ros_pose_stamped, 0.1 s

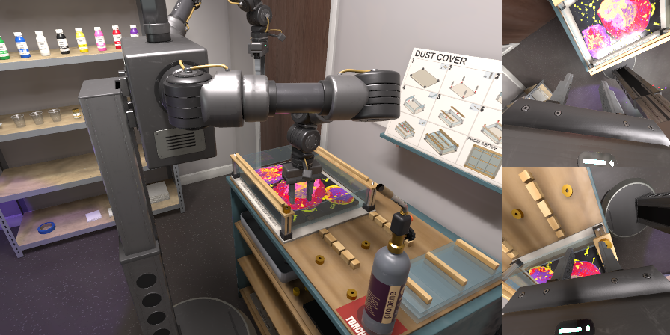R 389 -167 1012, 0 0 -100, -99 12 0, 46. L 451 301 1304, 0 0 -100, -60 -80 0, 50. Base. Camera -41 -902 1588, 30 82 -48, 93 -36 -3
right_pose: {position: {x: 0.3890, y: -0.1673, z: 1.0125}, orientation: {x: 0.662, y: -0.749, z: 0.001, w: 0.001}}
right_gripper: {position: 0.0461}
left_pose: {position: {x: 0.4514, y: 0.3006, z: 1.3043}, orientation: {x: -0.949, y: 0.315, z: 0.000, w: 0.000}}
left_gripper: {position: 0.0500}
base: {forward: 0.0000, left: 0.0000, turn_left: 0.000}

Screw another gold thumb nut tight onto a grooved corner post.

right_pose: {position: {x: 0.4132, y: -0.1822, z: 1.0063}, orientation: {x: 0.768, y: -0.640, z: 0.001, w: 0.001}}
left_pose: {position: {x: 0.4514, y: 0.3008, z: 1.3043}, orientation: {x: -0.949, y: 0.315, z: 0.000, w: 0.000}}
